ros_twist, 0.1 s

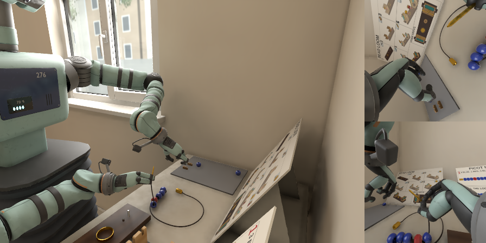R 432 56 894, 64 64 -41, 74 -40 54, 0, tips 15 31 90, 16 42 92, 6 37 53. L 475 190 894, 5 47 -88, -98 19 4, 16, tips 14 -19 91, 14 -60 92, 5 -36 62. Base. Camera 658 -462 1242, -24 93 -27, 97 24 0

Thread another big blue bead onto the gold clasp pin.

right_twist: {linear: {x: 0.000, y: -0.015, z: -0.001}, angular: {x: 0.04, y: 0.03, z: -0.14}}
right_gripper: {position: 0.000}
right_thumb: {thumb_x: 0.000, thumb_y: 0.000, thumb_z: 0.000}
right_index: {index_x: 0.000, index_y: 0.000, index_z: 0.000}
right_middle: {middle_x: 0.000, middle_y: 0.000, middle_z: 0.000}
left_twist: {linear: {x: 0.066, y: 0.192, z: -0.060}, angular: {x: -0.05, y: -0.04, z: -0.51}}
left_gripper: {position: 0.016}
left_thumb: {thumb_x: 0.000, thumb_y: 0.000, thumb_z: 0.000}
left_index: {index_x: 0.000, index_y: 0.000, index_z: 0.000}
left_middle: {middle_x: 0.000, middle_y: 0.000, middle_z: 0.000}
cmd_vel: {linear: {x: 0.000, y: 0.000}, angular: {z: 0.00}}
